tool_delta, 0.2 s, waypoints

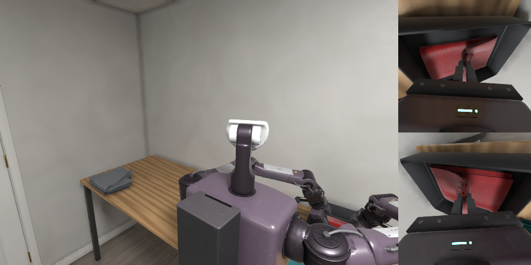R 717 681 826, 6 84 53, -56 47 -68, 10. L 629 680 898, 51 85 16, 56 -46 68, 7. Base. Camera 779, 0 24 97, 100 0 0

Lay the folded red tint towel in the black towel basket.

R500505503497499500495 L501495503502500499498 B500500500
